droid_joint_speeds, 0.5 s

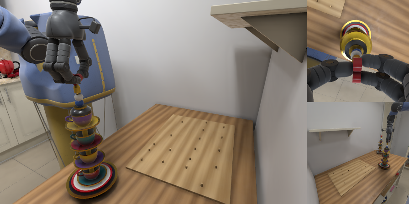R joints 151 55 -129 132 -82 32 -135, 528 -353 370, 0 -3 -100, 37 -93 3, 7, tips 0 -17 158, 15 13 160, -15 13 160. Torso joints 663. Base. Camera 954 -623 475, -50 79 -35, 85 53 -1

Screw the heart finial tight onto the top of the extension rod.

[-0.03, 0.03, 0.02, -0.02, -0.02, 0.04, 1.64, 1.00, 0.000, -0.001, 0.002, 0.000, 0.000, 0.000, 0.000, -0.002, 0.000, 0.002, 0.000, 0.000, 0.000]
